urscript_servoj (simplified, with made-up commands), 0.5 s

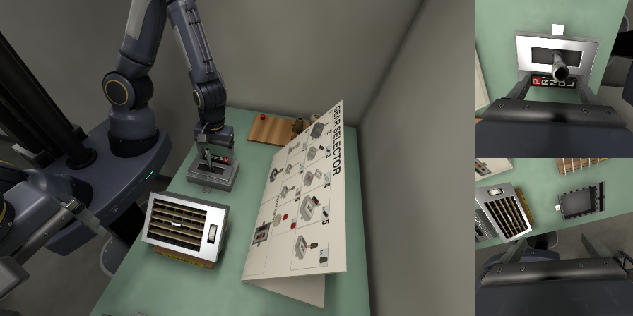R joints -14 4 -1 100 -20 81 17, 380 -219 284, 0 0 -100, 0 -100 0, 110. L joints 15 22 15 128 -39 36 -48, 345 207 58, 1 -8 -100, -99 -17 0, 89. Torso joints 540. Base. Camera 632 -181 592, -31 58 -75, 89 45 -2
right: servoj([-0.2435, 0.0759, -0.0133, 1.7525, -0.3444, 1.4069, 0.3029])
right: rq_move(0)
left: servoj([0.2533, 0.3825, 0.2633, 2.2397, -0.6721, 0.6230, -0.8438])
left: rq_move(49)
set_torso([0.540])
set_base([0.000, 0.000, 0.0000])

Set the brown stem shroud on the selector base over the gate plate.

right: servoj([-0.2429, 0.0769, -0.0139, 1.7544, -0.3445, 1.4041, 0.3028])
left: servoj([0.2587, 0.3726, 0.2713, 2.2368, -0.6580, 0.6352, -0.8570])
left: rq_move(24)
